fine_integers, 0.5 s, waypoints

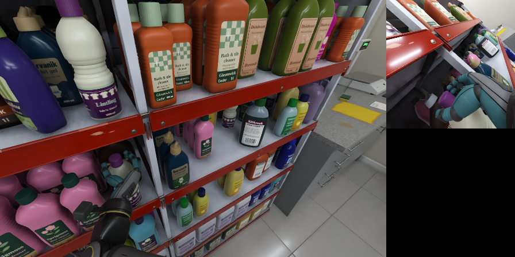R 215 494 1247, 42 90 10, 91 -42 -4, 45, tips 13 10 105, 20 68 106, 6 68 106. Base. Head 23 36. Camera 19 194 1573, 74 31 -59, 39 -92 0
21467,49383,124749,-14346,-8816,-15564,4527,1299,1025,10492,1975,6805,10551,591,6819,10584,0,0,0,3973,6361

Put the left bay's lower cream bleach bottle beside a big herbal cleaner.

21518,49410,124764,-14295,-8810,-15523,3517,1299,1525,10492,1975,6305,10551,491,6219,10583,1,-1,0,3970,6361
